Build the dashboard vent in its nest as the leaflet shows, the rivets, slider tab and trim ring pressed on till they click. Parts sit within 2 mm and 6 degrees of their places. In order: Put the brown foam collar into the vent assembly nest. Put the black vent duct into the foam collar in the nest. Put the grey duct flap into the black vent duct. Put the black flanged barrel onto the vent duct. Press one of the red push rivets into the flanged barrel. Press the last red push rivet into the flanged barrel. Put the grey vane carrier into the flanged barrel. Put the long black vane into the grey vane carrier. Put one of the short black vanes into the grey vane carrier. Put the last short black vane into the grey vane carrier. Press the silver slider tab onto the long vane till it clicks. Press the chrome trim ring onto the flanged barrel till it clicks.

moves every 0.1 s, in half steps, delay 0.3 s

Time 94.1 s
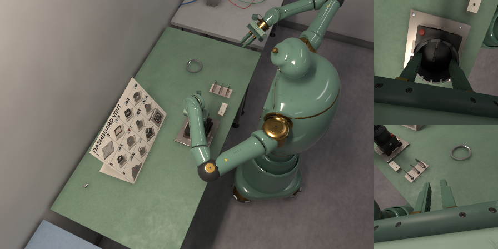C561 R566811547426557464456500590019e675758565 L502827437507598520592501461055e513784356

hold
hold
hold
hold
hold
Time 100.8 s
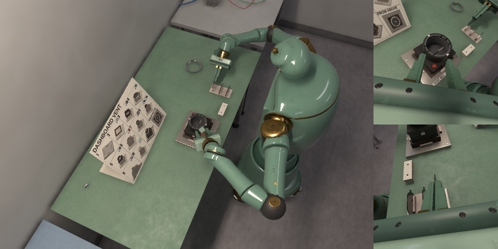C561 R527833505466557426409500542001e612816571 L506810414478557579596500527040e567772317

R493436473 L496490430500478500500e579492490
R488422457 L496488408500472500500
R483424444 L494490400500468500500
R477434431 L493494397500466500500
R473448422 L492496399500466500500
R470462415 L493498412500472500500
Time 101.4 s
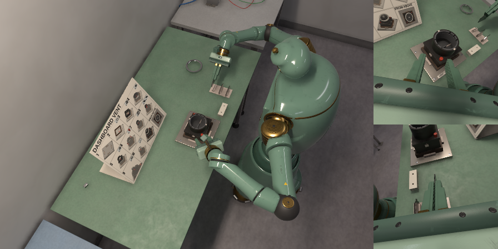C561 R523818496466557425409501542001e602811569 L505808396462557573589500546040e586770316

R470476409499500503500 L497502432499478498500
R469486407 L497502462
R468492405 L500500489500496500500
R466496406
R466498406e443500428
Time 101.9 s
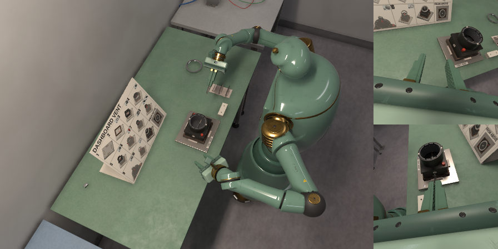C561 R515809472466557425409500541001e581808558 L504808375447557562576500565040e601769319

R469502407e448502424 Le500506500
R470508409
R474512424
R479514441
R489510470
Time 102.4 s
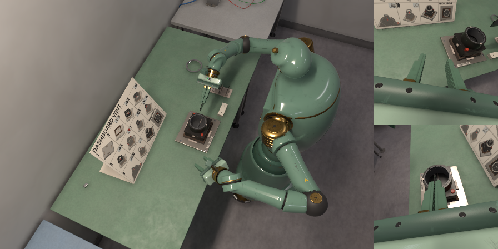C561 R506810446466557425409500541001e566807538 L503808375446557562575500566040e602769319

R496504491
hold
hold
R501500502
hold
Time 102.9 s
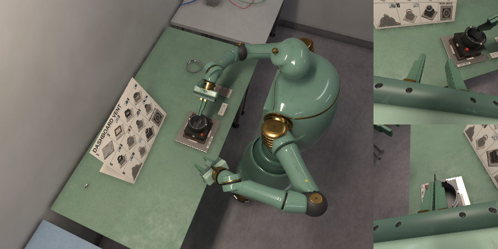C561 R503812438466557425409500542001e563807531 L503808375446557562575500566040e602769319

hold
R501500502
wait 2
R495516493
R489534489
R492542492
R498540496
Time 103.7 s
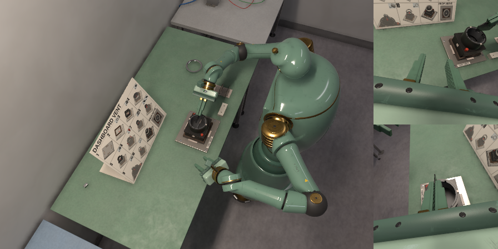C561 R502813438466557425409500542001e563808531 L504808375446557562575500566040e602769319

R500524500500500500500
R501508502
hold
hold
R502500499
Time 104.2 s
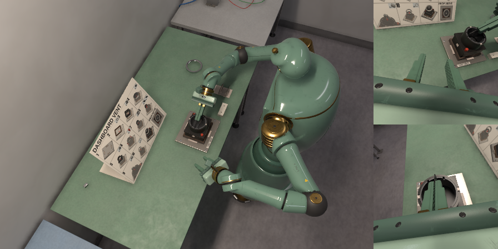C561 R501821437466557425409500541001e564812530 L503808375446557562575500566040e602769319

R501500497
R501506497
R500512500
R501514502
R501512502
R500506500
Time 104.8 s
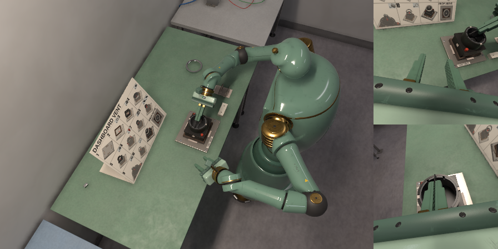C561 R501823436466557425409500541001e565813530 L503808375446557562575500566040e602769319

hold
R502500499
hold
hold
hold
R500500500502500499515
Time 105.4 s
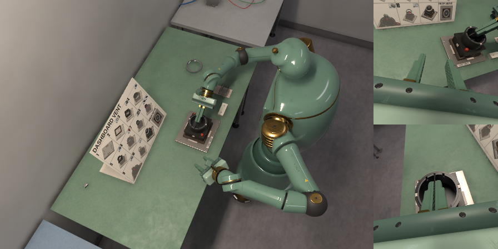C561 R501825437466557425409500541001e565814530 L503808375446557562575500566040e602769319

R500500500500500500508
hold
R503498501500500500500
hold
R500498500
hold
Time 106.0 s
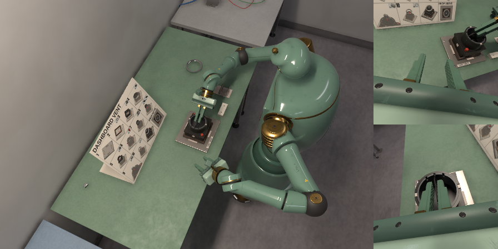C561 R501825437466558426409500541009e565814530 L503808375446557562575500566040e602769319

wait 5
R501498497
hold
hold
hold
R507472510
R514448527
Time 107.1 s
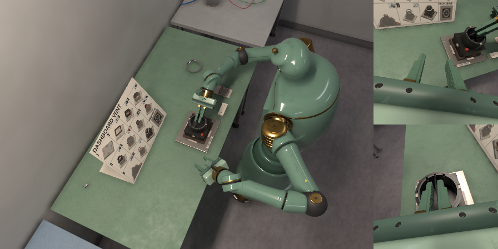C561 R501825436466558426409500542009e565814529 L503808375446557562575500566040e602769319

R528456555
R542476582500500500540e536502569
R549488594499498498540
R550496596499498498540
R550500596500500500510
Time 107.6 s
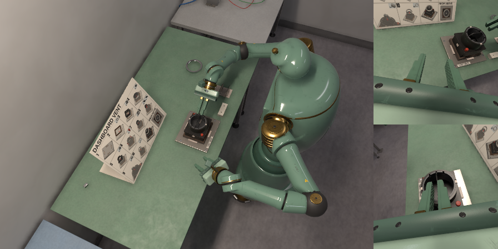C561 R507816448466558426409500542013e569811540 L503808375446557562576499566040e602769319

R551502594
R551504594
R550508596
R550512596
R549516594
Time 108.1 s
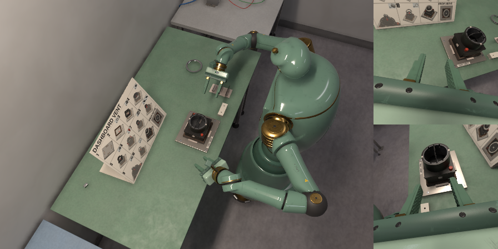C561 R522816476465557426409500542054e588812561 L504808375446557562576500566040e602769319

R548526593
R547538589
R541552580
R534564570
R527566554
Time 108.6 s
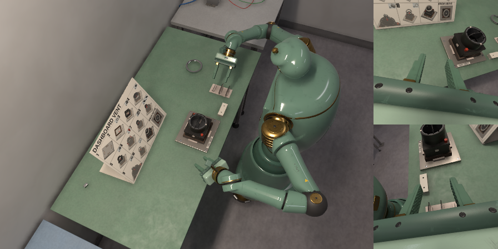C561 R536823502465557426409500542054e614811574 L504808375446557562576500566040e602769319

R519556535
R510534518
hold
hold
hold
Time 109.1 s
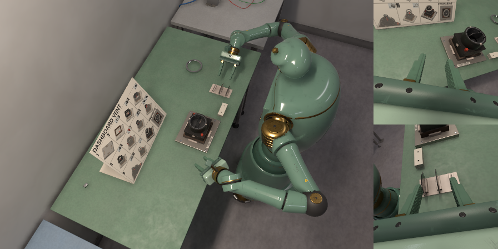C561 R541836512466557425409500542054e628811576 L504808375446557562576500566040e602769319

R487506471500500500467
R476512445502500499500
R476514445 L499500498
R483516460
R491524480500500500500
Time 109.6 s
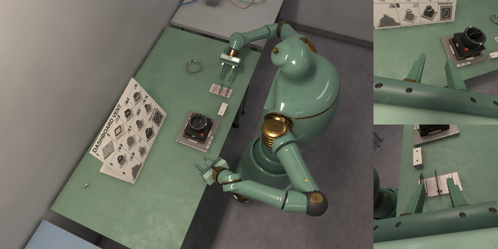C561 R537838505466558426409500541021e623814574 L503808375446557562575500566040e602769319

R498530494
R500520500
R502506499
hold
R501500502500500500478
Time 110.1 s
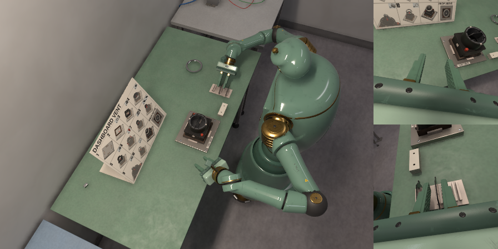C561 R536844501467558426409500541021e619818571 L503808375446557562575500566040e602769319

hold
hold
hold
R502496499
R502484499
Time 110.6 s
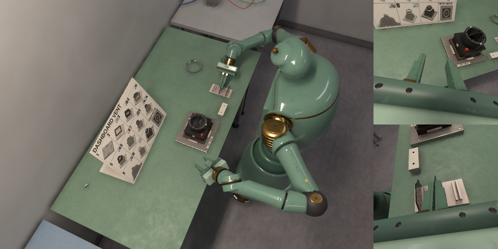C561 R536844501467558426409500541001e619818571 L503808375446557562575500566040e602769319

R500470500
R500456500
R500452500
R502468499
hold
R500498500
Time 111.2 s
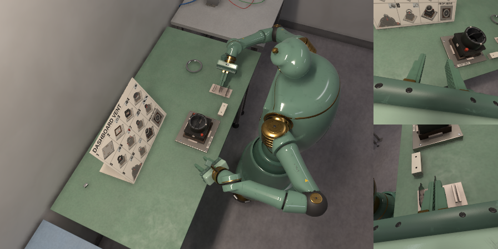C561 R536835501466558426409500541001e618815573 L503808375446557562575500566040e602769319

hold
R499494498
R493468490
R486440478
R477426462
R469424448
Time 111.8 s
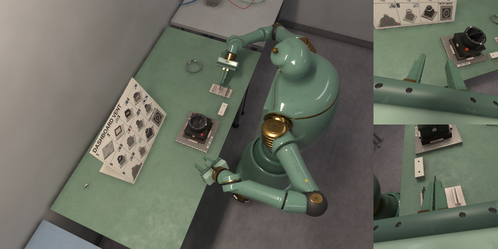C561 R535831500466558426409500541001e616814573 L504808375446557562575500566040e602769319

R463436438
R457450429
R454466422e413498450
R451476416
R449486415
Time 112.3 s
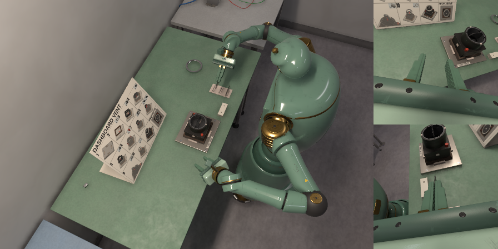C561 R527814487467558426409500541001e595809568 L503808375446557562575500566040e602769319

R449492415
R449498415
R449500415
R449504415499502503500
R450508419
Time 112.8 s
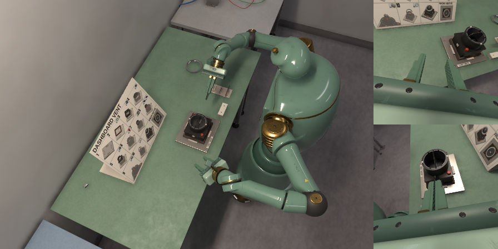C561 R513809464467558426409501541001e574807551 L503808375446557562575500566040e602769319

R458512431
R466514447498500501500
R482510473
R495504493
hold
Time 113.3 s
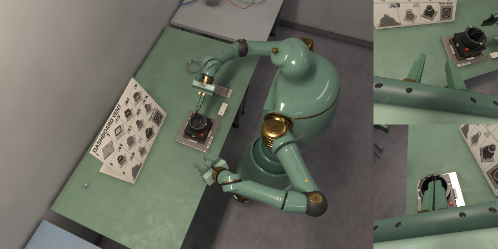C561 R499812442467558426409501541001e562805532 L503808375446557562575500566040e602769319

hold
hold
hold
R496514491
R492532482500502500500
R496540484
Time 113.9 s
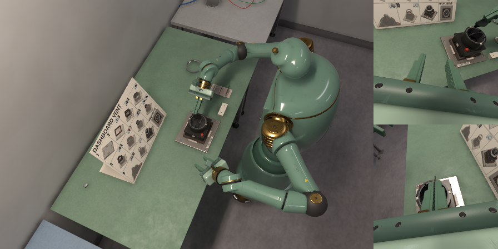C561 R498813441467558425409500541001e562806532 L503808375446557562575500566040e602769319

R500540496
R501524502
hold
R502500499
hold
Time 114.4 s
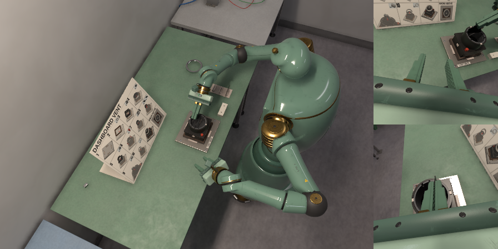C561 R497821438466558426409500542001e563810529 L503808375446557562575500566040e602769319

hold
R500498500502500499500
R500500500
R502506499
R503512501
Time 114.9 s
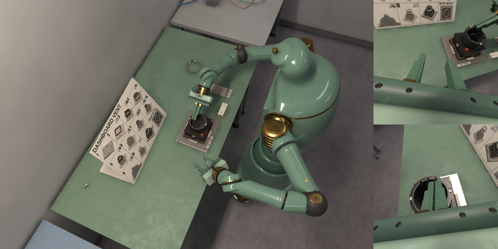C561 R497822438466558426409500542001e563810529 L503808375446557562575500566040e602769319

R501512502
R500516500
hold
hold
R501504502
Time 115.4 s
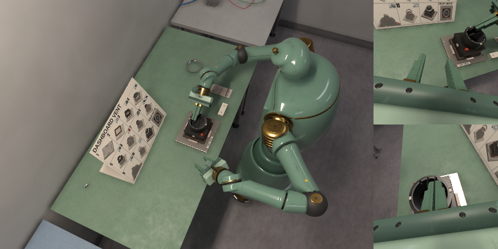C561 R497823438466558426409500542001e563811529 L504808375446557562575500566040e602769319

R501494502
R500490500
hold
hold
hold
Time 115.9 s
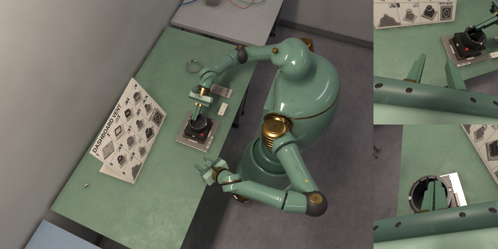C561 R497822438466558426409500542001e563810529 L503808375446557562576500566040e602769319

R500504500501498502500
R503508501
R503512501
R500514500
R500510500
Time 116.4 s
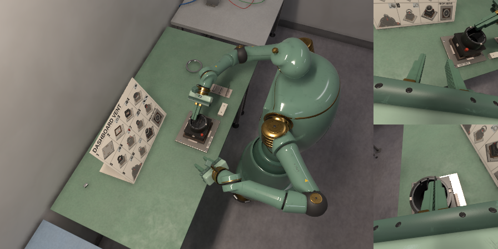C561 R497822438466558426409500541001e563810529 L503808375446557562575500566040e602769319

hold
hold
R500500500500500500515
R500500500500500500508
hold
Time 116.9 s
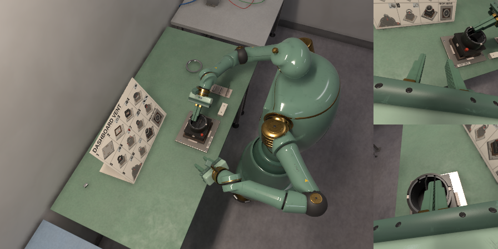C561 R497825438466558426409500541001e564811529 L503808375446557562575500566040e602769319

hold
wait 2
R505472507e497492503
R513448516
R533456542
R551476568500500500540
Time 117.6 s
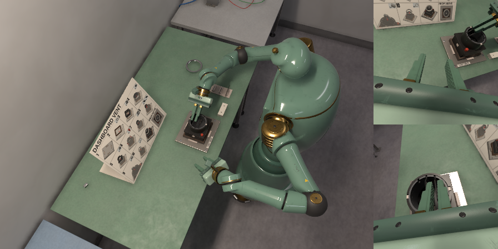C561 R497822439466558426409500541009e564811529 L503808375446557562576500566040e602769319

R558488580499500498540
R560494579499500498540
R562498578502498499540
R562500578502498499540
R561502581500498500540
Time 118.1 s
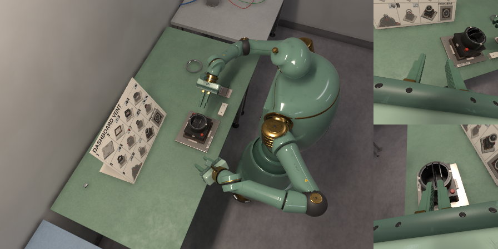C561 R512815458466558426409500542009e573810547 L503808375446557562576500566040e602769319

R561506581499498498535e576512561
R560506579
R559508577
R559514577
R560520579
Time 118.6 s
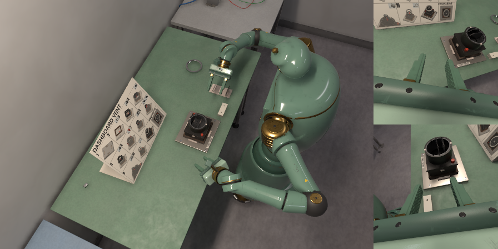C561 R528816480466558426409500541055e593812565 L503808375446557562576500566040e602770319

R556530576
R552540571
R549552564
R541562556
R531562541
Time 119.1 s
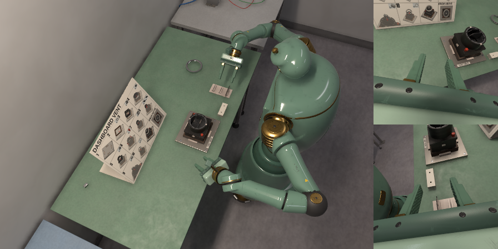C561 R542822498466558426409500541055e620810576 L504808375446557562576500566040e602770319

R520552526
R510530513
hold
hold
hold
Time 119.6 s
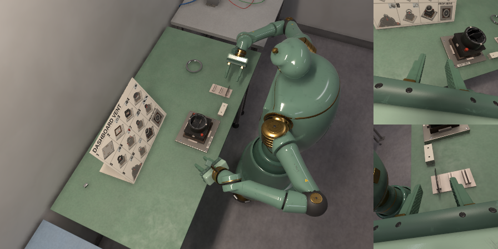C561 R550836508467558426409500541055e635809577 L504808375446557562576500566040e602770319

R488506472502502499467
R476512445
R476512443502500499500
R485514459
R493524479
R498530494
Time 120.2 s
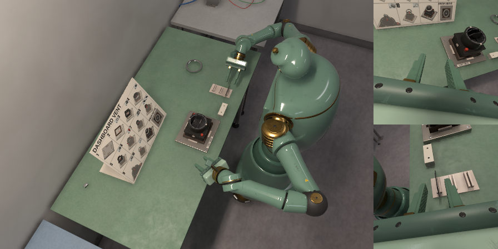C561 R547838501467559427409500541022e627814574 L503808375446557562575500566040e602769319

R500520500
hold
hold
R503498501500500500478
hold
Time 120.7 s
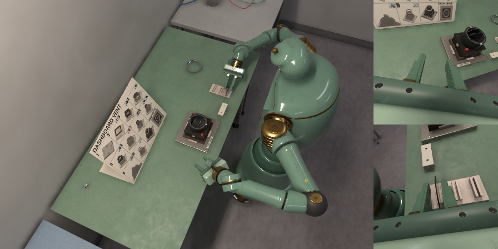C561 R545844497467560427409500541022e625817573 L503808375446557562575500566040e602770319

R500500500
hold
R500498500
R500486500
R500470500
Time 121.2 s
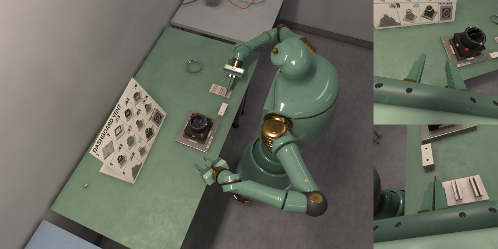C561 R545844497467560427409500541001e625817573 L504808375446557562575500566040e602770319

R500456500
R502452499
R502468499
hold
R500498500
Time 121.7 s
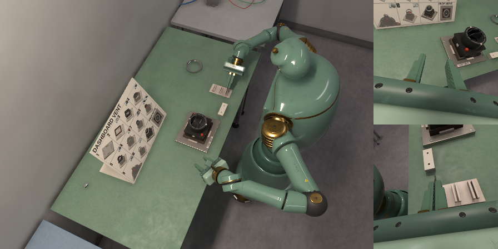C561 R545836497467560427409500541001e624814574 L503808375446557562575500566040e602770319

hold
R499494498
R495468489
R486440478
R477426462
R470426450
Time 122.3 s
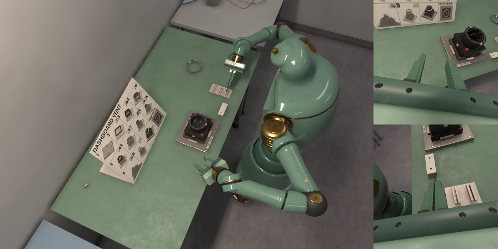C561 R545832496467560427409500541001e622813574 L504808375446557562575500566040e602770319

R461436438
R456450427
R453464420
R449478417
R448486418498500501500
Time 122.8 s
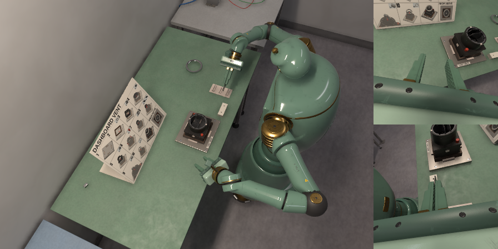C561 R535813481467560427409500541001e598810569 L503808375446557562575500566040e602769319

R449492415
R449496415
R447498416499502503500
R447504416
R450508419
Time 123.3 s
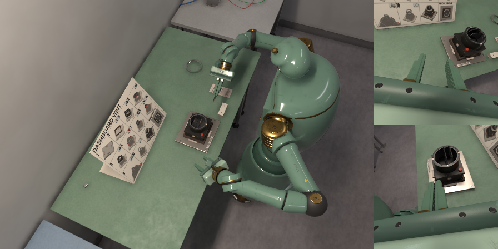C561 R520809458468560427409501541001e575808552 L503808375446557562575500566040e602769319

R458512433
R467514449497500503500
R482510473
hold
hold
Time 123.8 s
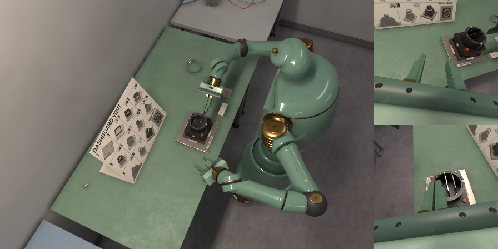C561 R507812438467559426409500541001e563807534 L503808375446557562575500566040e602769319

R500500500
R499502498
R496516491
R491532484502500499500
R495542487
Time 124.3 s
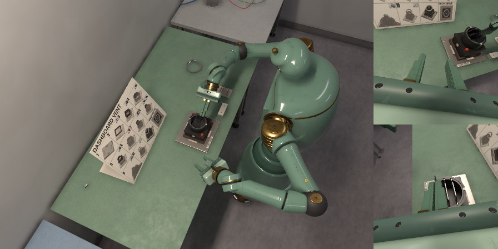C561 R507812437466558426409500541001e563807533 L503808375446557562575500566040e602770319

R498540496e512530493
R501524502e509522496
hold
hold
hold
